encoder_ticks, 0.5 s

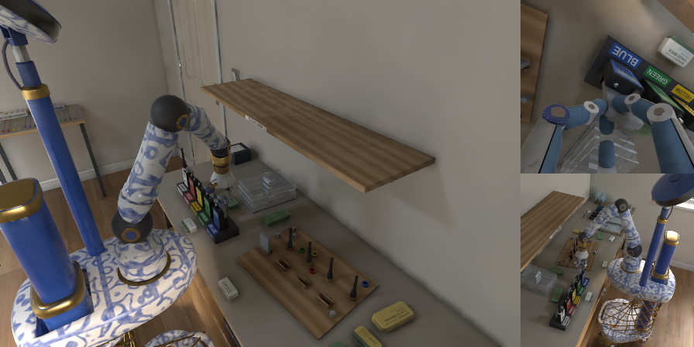R joints 17 22 46 122 -19 41 -52, 411 159 173, 1 8 -100, -2 100 8, 9, tips 0 -9 145, 14 7 146, -11 6 146. Torso joints 529. Base. Camera 14 -806 915, 43 74 -51, 86 -52 -2
2247,2303,2567,3432,1837,2514,1457,9,0,-9,145,14,7,146,-11,6,146,529,0,0,2048

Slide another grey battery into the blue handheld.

2241,2310,2560,3437,1829,2503,1464,10,0,4,137,-16,-3,126,18,-4,126,529,0,0,2048
